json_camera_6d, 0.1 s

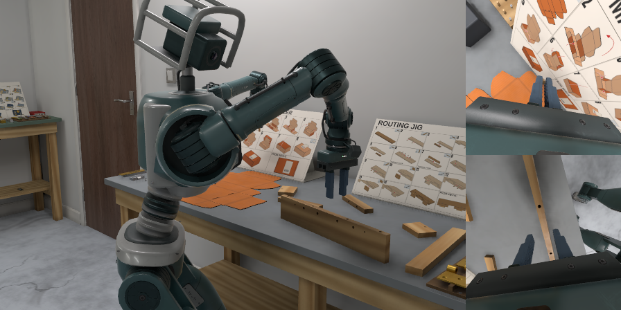R 286 104 1423, 0 98 21, -84 12 -54, 38. L 113 -129 2185, 6 84 53, 99 1 -13, 6. Base. Camera 542, -1 -98 -21
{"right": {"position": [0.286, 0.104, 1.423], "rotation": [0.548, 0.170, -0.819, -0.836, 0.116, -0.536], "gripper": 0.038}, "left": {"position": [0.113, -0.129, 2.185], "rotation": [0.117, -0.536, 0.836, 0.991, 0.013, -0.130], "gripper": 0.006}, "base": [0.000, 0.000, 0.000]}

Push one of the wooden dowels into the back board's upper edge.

{"right": {"position": [0.286, 0.110, 1.425], "rotation": [0.549, 0.170, -0.819, -0.836, 0.117, -0.536], "gripper": 0.038}, "left": {"position": [0.113, -0.122, 2.186], "rotation": [0.116, -0.536, 0.836, 0.991, 0.012, -0.130], "gripper": 0.000}, "base": [0.000, 0.000, 0.000]}
